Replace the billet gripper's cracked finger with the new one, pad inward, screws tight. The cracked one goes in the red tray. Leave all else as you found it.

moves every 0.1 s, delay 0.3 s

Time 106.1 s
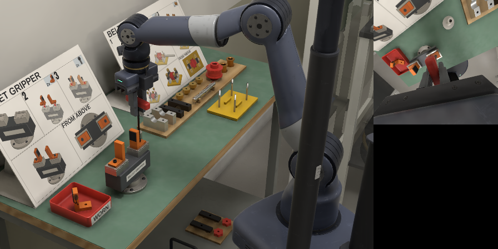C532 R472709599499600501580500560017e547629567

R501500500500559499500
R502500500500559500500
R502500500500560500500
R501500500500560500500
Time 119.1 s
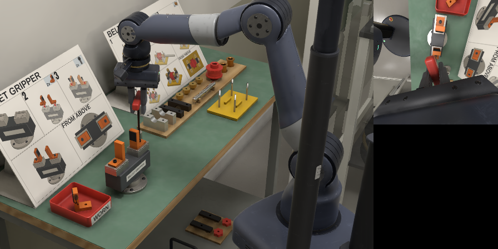C532 R472707599499600499400499501017e548629567

R501500500500443500500
R502500500500443500500
R502500500500442501500
R501499500499443501500
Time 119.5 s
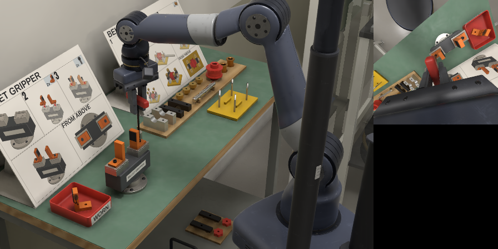C532 R472707599501600499441500419017e547629567

R501499500500442500500
R501499500500443500500
R502500500500444500500
R501500501500443501500
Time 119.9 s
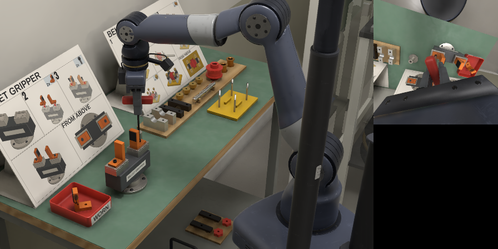C532 R472707599501600500524500403017e547629567

R501499500500442501500
R501499500500442500500
R501499500500443500500
R501499500500443501500
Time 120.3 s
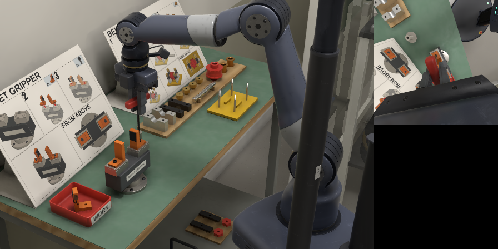C532 R472708599501600501589500455017e547629567

R502499500500443501500
R502500500500443500500
R501500500500447500500
R501502500500467500500
